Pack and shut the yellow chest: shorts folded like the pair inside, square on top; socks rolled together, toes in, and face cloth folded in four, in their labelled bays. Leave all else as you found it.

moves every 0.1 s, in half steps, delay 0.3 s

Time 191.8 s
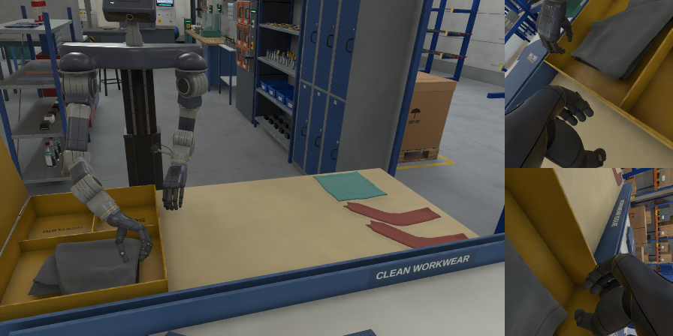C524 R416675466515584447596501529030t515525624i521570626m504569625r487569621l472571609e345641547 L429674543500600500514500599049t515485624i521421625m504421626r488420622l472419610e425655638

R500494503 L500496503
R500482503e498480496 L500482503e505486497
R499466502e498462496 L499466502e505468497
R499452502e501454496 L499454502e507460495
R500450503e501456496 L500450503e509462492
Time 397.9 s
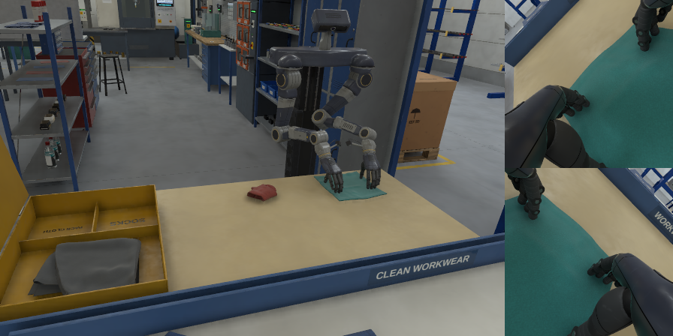C524 R600701644504600501548499412095t515492624i521600626m504605625r487600622l472597606e543667728 L643701657497600499491501600095t515509624i521399625m504398625r487400622l472401605e599650745

Rl500502499 Lt500485503i500507502m500504501
Rt500516501i500494501m500496501l500501499 Lt501477502i500511502m500506500l500502501
Rt501509500i500497500m500497500r500498500l501500500 Lt501480502m500506500
Rt501501499i500501499m500499500 Lm500504500
Rt500496499i500503499r500498500l499501500 L500506500t501494500r500503500l500502501
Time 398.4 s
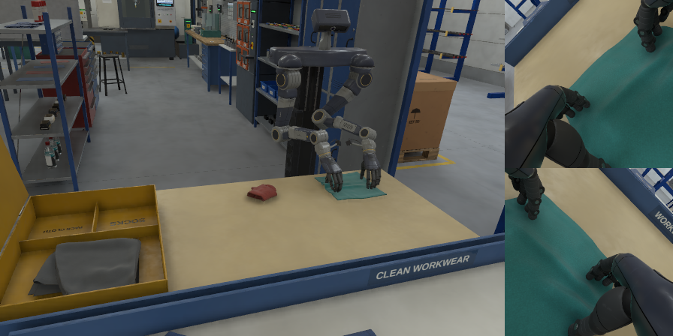C524 R600700644503600501548499412070t515508627i521589627m504597626r487596622l473594607e543667728 L643700657497600499491501600081t515499626i521405627m504401626r487404622l472403606e599650744

Rt500495499r500497500l499499501 Lt500501499i500499499
Rr500496500l500498501 Lt500503499l500502501
Rt500495499l500498501 Lt500504499i500498499r500502500l500502501
Ri500501500r500499500
Rt500493500i500504500m500502500r500504500l500503499 Lt500507500i500496500m500498500r500498500l500498499
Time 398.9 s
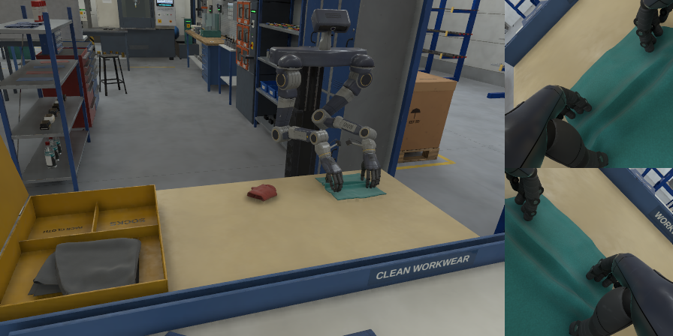C524 R600700644503600501548499412071t515507626i521591626m504596626r487592622l472592608e543667728 L643700657497600499491501600070t515492626i521409626m504405626r487406622l472405607e599650744

Rt500489500i500509500m500505500r500509500l500508497 Lt500513500i500493500m500495500r500492500l500494497
Rt500488499i500509499m500505500r500510500l500508496 Lt501514499i500492499m500494500r500491500l500492496
Rt501491499i500507499m500504500r500507500l500506497 Lt501511498i500494499m500495500
Rt501494499m500503500 Lt501507498i500496499m500496500
Rt501494498i501507498m500505500r500504500l499506497 Lt501508498i500495499m500494500r500496500l499496498
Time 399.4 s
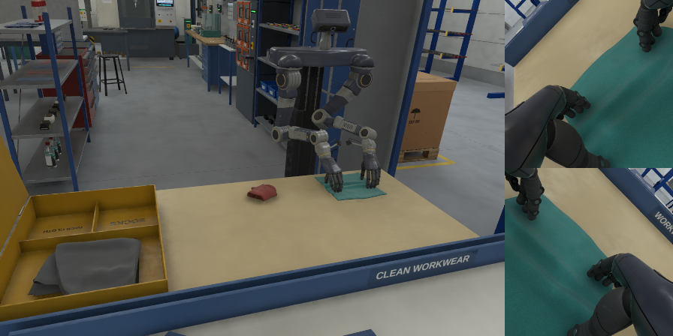C524 R600700644503600501548499412090t514495625i521600626m504600625r487599622l473597606e543667728 L643700657497600499491501600088t514504625i521401626m504401626r487400622l473403606e599650744

Rt500494498i501507497m500505499 L500502503m500494500l499496498
L500500503t500506498i500497499m500494499
Ri500501500m499504500 Li500499500
Ri500501500 Lt499500500i500501500
Lt500497501
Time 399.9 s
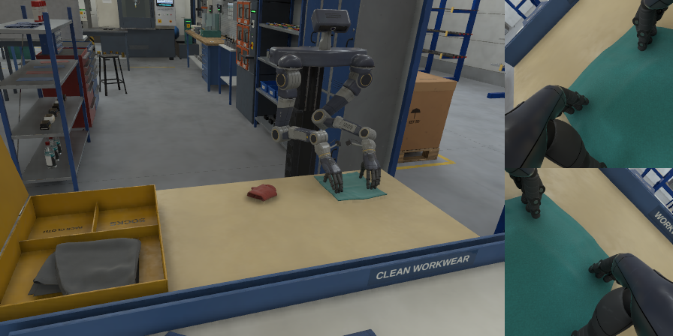C524 R600701644504600501548499412096t515488623i521604625m504604625r487605622l472603603e543667729 L643701657497600499491501600096t516514622i521395625m504395625r487395622l472397603e599650745

Rt500500499m500501500 Lt500496501
Rt500501500 Lt500497501m499500500
Rt500501500 L500502500m500501501
Rt500502501m500499500
Rt500504501 L502500501t500498501m500501501
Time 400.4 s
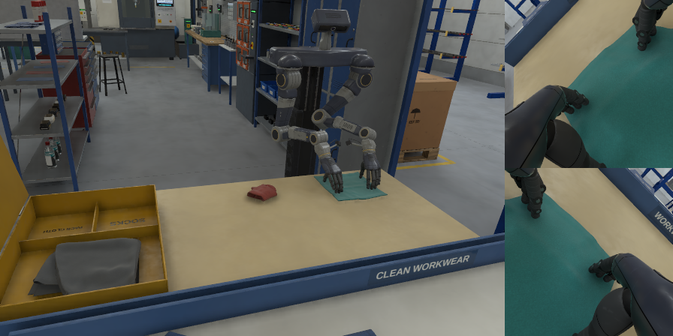C524 R600701644504600500548499412096t515487622i521604625m504606625r487605622l472603603e542667729 L643701657497600499492501600096t515511623i521396624m504393625r487395622l472397603e599650745

Rt500505501 Lm500502500
Rt500505501
Rm500498501 Lm500502500
hold
hold
Rt501502500m501498500 Lm500502500
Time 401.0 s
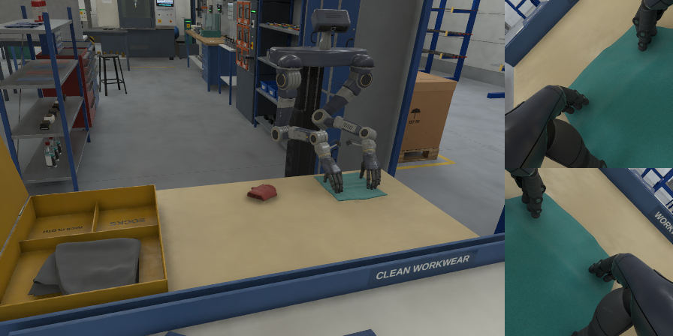C524 R600701644504600500548499412096t515492623i521604625m504606625r487605622l472603603e542667729 L643701657497600499492501600096t515510624i521396624m504395625r487395622l472397603e599650745

Rm501497500
hold
hold
Rm500498501 Lm500501501
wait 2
Rt500502501
Rm499498500
R500502503
Rt500501500 Lm500501500
hold
L500500503
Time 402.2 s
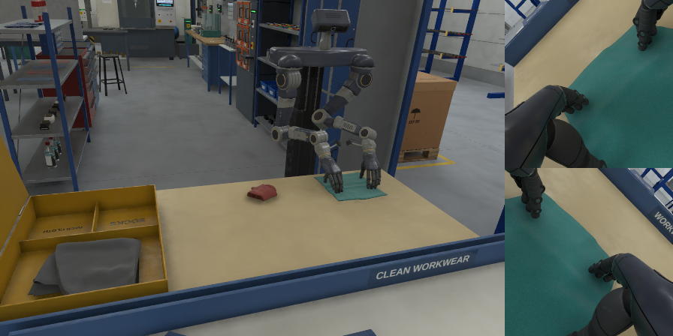C524 R600701644504600501548499412096t516493624i521604625m504604625r487605622l472603603e543667729 L643700657497600499491501600096t515510624i521396624m504396625r487395622l472397603e599650745

hold
Rm500499501
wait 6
Lt500500499
Rm501500500 Lm500500499
hold
R502500501
L500500500t500499500m500500501
R502502501 Lt500498500
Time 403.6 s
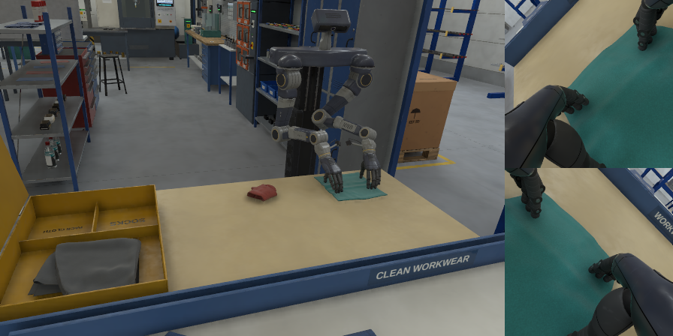C524 R600701644504600500548499412096t516493623i521604625m504604626r487605622l472603603e542667729 L643701657497600499492501600096t515510623i521396624m504396625r487395622l472397603e599650745

Lt500497501
L500502503t500497501
Lt500500501
Rm500500499 Lt500502500
L500500500
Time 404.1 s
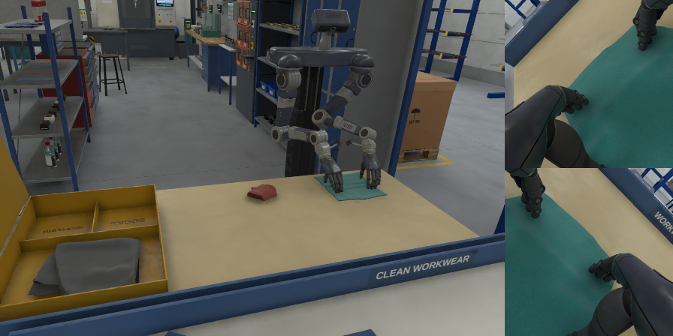C524 R600701644504600500548499412096t516493623i521604625m504604625r487605622l472604603e543667729 L643701657497600499491501600096t515508623i521396624m504396625r487395622l472397603e599650745

Rm499500500
hold
Rt500499500i500502499m499502501r500502500l500501499 L500500503t500501499i500498500m500498500r500498500l500499499
hold
Rm500502500 Lt501501499m500498500
Rt501500500 Lt500501500m500498500
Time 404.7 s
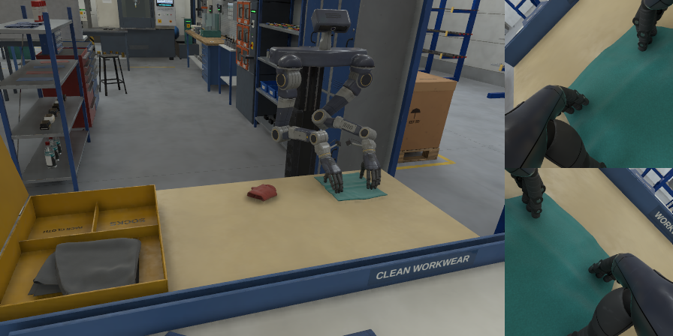C524 R600701644503600501548499412096t515493623i521604625m504605625r487605622l472603603e543667729 L643700657497600499491501600096t515510623i521395624m504395625r487394622l472397603e599650745

Lt500502501
R500502503i500505498
hold
Ri500506498m501501500
Ri500505498
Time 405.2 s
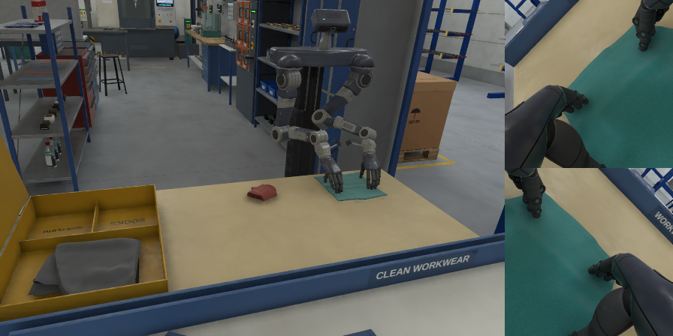C524 R600701644504600501548499412096t516492623i521603625m504606625r487607622l473601604e543667729 L643700657497600499492501600096t515512623i521394624m504393625r487393622l472399604e599650745

Ri500502499
hold
Rm500500501
hold
Rm500499501
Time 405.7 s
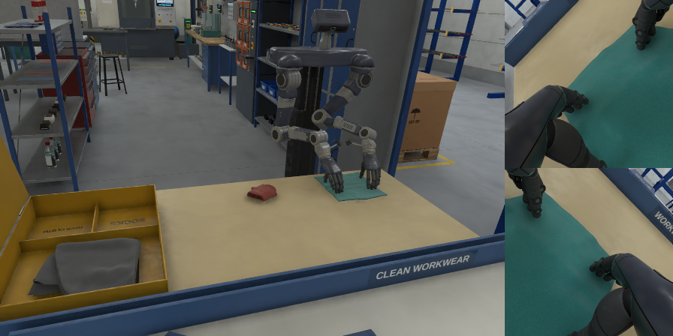C524 R600701644504600500548499412096t516492623i521606624m504607626r487607622l473601604e543667729 L643701657497600499492501600096t515512623i521394624m504393625r487393622l472399604e599650745

Rm500499500 L502502501
Lm500500499
hold
L500500503
Rm500499500
Lm500500501
hold
Lm500501501
Rm500498501
hold
hold
Lt500501500
Rm500498500
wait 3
Rt499500500
hold
Lm499501500
Lt500499500
Rt501500500
Lm500501500
hold
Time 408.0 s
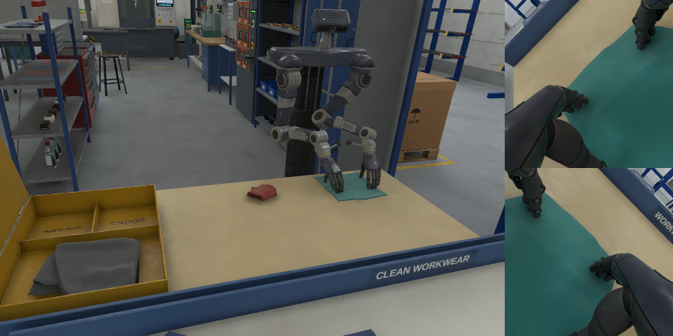C524 R600701644504600500548499412096t515492623i521606624m504606625r487607622l472602603e543667729 L643701657497600499492501600096t515513623i521394624m504394625r487393622l472399604e599650745

Lt500502499
Lt499503499
Lt499504498
Lt500502500
Lt501499501
Rm500499501 Lt501497501
Lt500498501m501501500
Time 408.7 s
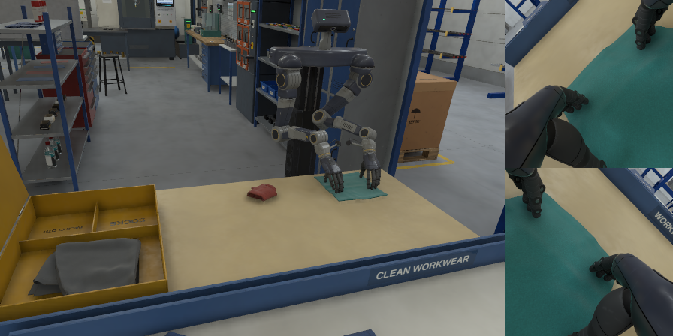C524 R600701644504600500548499412096t516492623i521606624m504606625r487607622l472603603e543667729 L643701657497600499492501600096t514515621i521394624m504394625r487393622l472399604e599650745

hold
R500504503 L500502500
Lt500499500
R499502502t500501500 L499500502
Lm500499501
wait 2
